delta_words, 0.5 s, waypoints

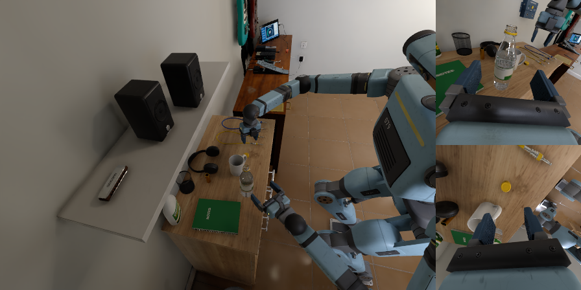R 71 778 774, -6 100 0, 95 6 32, 56. L 96 778 454, -55 -1 84, 84 0 55, 94. Camera 931, -9 72 69, 99 12 0

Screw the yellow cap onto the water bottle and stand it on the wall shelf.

R left 13 down 49 near 3 ccw 1 tipright 3 L left 5 down 54 away 8 tipaway 0
